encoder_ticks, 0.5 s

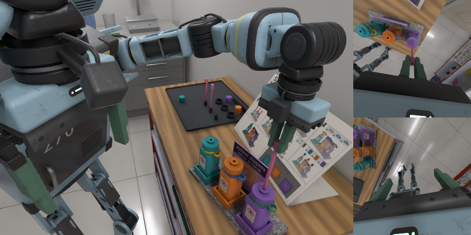R joints 131 36 -73 101 -63 115 -107, 395 -174 458, 0 0 -100, 0 -100 0, 110. L joints 122 15 -93 55 104 -99 100, 598 125 333, -2 -5 -100, 85 -52 1, 12. Torso joints 476. Base. Camera 587 -290 658, -40 71 -57, 88 48 -2
3540,2463,1217,3193,1335,3361,835,110,3441,2219,994,2675,3236,926,3183,12,476,0,0,2048

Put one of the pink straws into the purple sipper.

3539,2464,1217,3193,1335,3361,835,110,3374,2247,954,2744,3213,1018,3208,0,477,0,0,2048
